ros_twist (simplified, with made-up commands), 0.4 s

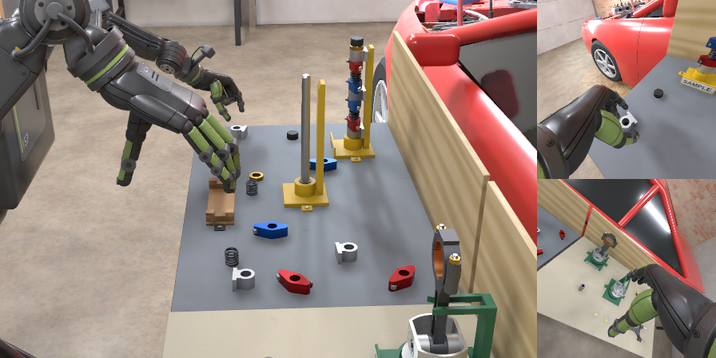R 397 -445 438, 0 0 -100, 100 0 0, 96, tips 15 -12 123, 21 106 124, 4 106 125, -13 107 122, -28 104 102. L 428 625 80, 42 -25 -87, -53 -85 -2, 31, tips 15 -15 125, 15 -79 126, 6 -43 74, -10 -40 66, -22 -39 60. Base. Camera 490 -1196 816, 1 89 -46, 100 -2 -2

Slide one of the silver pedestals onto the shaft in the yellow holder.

right_twist: {linear: {x: 0.000, y: 0.001, z: 0.000}, angular: {x: 0.00, y: 0.00, z: 0.00}}
right_gripper: {position: 0.096}
right_thumb: {thumb_x: 0.000, thumb_y: 0.000, thumb_z: 0.000}
right_index: {index_x: 0.000, index_y: 0.000, index_z: 0.000}
right_middle: {middle_x: 0.000, middle_y: 0.000, middle_z: 0.000}
right_ring: {ring_x: 0.000, ring_y: 0.000, ring_z: 0.000}
right_little: {little_x: 0.000, little_y: 0.000, little_z: 0.000}
left_twist: {linear: {x: -0.023, y: 0.038, z: -0.044}, angular: {x: -0.02, y: -0.01, z: 0.05}}
left_gripper: {position: 0.031}
left_thumb: {thumb_x: 0.000, thumb_y: 0.000, thumb_z: 0.000}
left_index: {index_x: 0.000, index_y: 0.000, index_z: 0.000}
left_middle: {middle_x: 0.000, middle_y: 0.000, middle_z: 0.000}
left_ring: {ring_x: 0.000, ring_y: 0.000, ring_z: 0.000}
left_little: {little_x: 0.000, little_y: 0.000, little_z: 0.000}
cmd_vel: {linear: {x: 0.000, y: 0.000}, angular: {z: 0.000}}
